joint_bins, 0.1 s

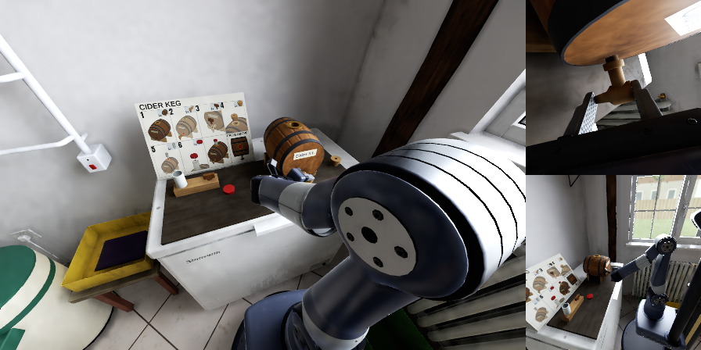R joints -17 9 116 -73 63 40, 434 -84 66, 46 -75 -47, 7 -50 87, 49. Torso joints 322. Base. Head -10 42. Camera 23 140 504, 73 -12 -67, -17 -99 0

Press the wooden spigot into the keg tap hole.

128 128 128 128 128 128 164 128 128 128 128 128 128
